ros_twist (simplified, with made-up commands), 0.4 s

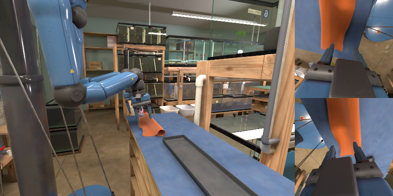R 399 -25 68, 19 -1 -98, 98 -9 19, 58. L 385 134 69, 22 -2 -98, -97 9 -22, 62. Base. Camera 209 -726 314, 28 94 -19, 96 -29 0

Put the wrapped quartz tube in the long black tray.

right_twist: {linear: {x: 0.150, y: 0.108, z: 0.013}, angular: {x: 0.00, y: 0.10, z: 0.00}}
right_gripper: {position: 0.064}
left_twist: {linear: {x: -0.009, y: 0.152, z: 0.073}, angular: {x: -0.02, y: -0.21, z: 0.00}}
left_gripper: {position: 0.094}
cmd_vel: {linear: {x: 0.000, y: 0.000}, angular: {z: 0.000}}
